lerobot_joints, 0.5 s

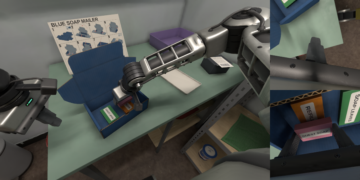R joints 97 34 -117 114 -119 57 -107, 454 -93 48, 39 13 -91, -32 95 0, 74. L joints 125 46 -120 129 -74 63 -41, 341 129 162, 6 -17 -98, -90 42 -13, 0. Torso joints 397. Base. Head -20 46. Camera 116 -28 452, 66 -24 -72, -34 -94 0
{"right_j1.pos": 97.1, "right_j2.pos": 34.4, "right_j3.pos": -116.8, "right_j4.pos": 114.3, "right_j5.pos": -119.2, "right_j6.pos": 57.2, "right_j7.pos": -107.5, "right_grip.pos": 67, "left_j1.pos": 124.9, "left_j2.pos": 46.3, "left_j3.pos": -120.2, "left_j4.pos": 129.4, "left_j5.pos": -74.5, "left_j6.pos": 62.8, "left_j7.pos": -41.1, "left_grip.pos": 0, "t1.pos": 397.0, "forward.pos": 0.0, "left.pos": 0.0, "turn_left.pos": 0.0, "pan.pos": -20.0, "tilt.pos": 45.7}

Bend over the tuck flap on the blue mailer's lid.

{"right_j1.pos": 95.8, "right_j2.pos": 34.4, "right_j3.pos": -117.3, "right_j4.pos": 113.7, "right_j5.pos": -120.8, "right_j6.pos": 56.5, "right_j7.pos": -107.4, "right_grip.pos": 76, "left_j1.pos": 124.8, "left_j2.pos": 46.3, "left_j3.pos": -120.2, "left_j4.pos": 129.4, "left_j5.pos": -74.4, "left_j6.pos": 62.8, "left_j7.pos": -41.2, "left_grip.pos": 0, "t1.pos": 397.0, "forward.pos": 0.0, "left.pos": 0.0, "turn_left.pos": 0.0, "pan.pos": -19.9, "tilt.pos": 45.7}
